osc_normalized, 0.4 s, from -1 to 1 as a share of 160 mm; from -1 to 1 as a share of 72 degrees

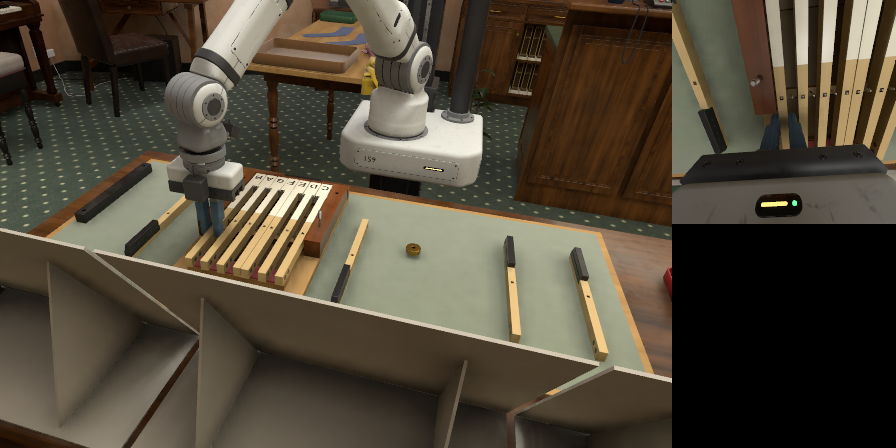R 618 -233 61, 0 0 -100, -1 100 0, 11. Base. Camera 1230 125 529, -81 -19 -55, -25 97 4

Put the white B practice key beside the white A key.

[-0.002, -0.002, 0.001, 0.000, 0.000, 0.000, 0.52, 0.000, 0.000, 0.000]
